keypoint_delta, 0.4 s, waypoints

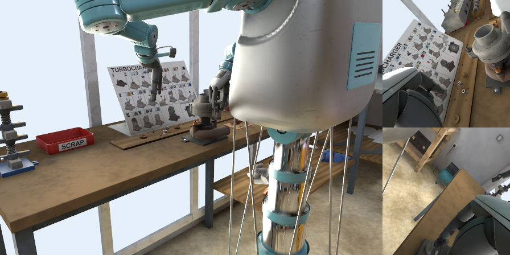R 101 270 1111, 0 100 0, -73 0 -68, 6, tips 16 32 124, 16 62 125, 7 45 65. L -118 204 1035, -1 100 0, -5 0 -100, 71, tips 15 12 123, 16 -105 124, 6 -44 75. Base. Camera 406, 0 30 95, 100 0 0

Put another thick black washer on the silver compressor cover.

R500500500497501497503500503t500499500i500501500m500500500 L500500500500500521498500479t500483501i500513501m500500500 B500500500
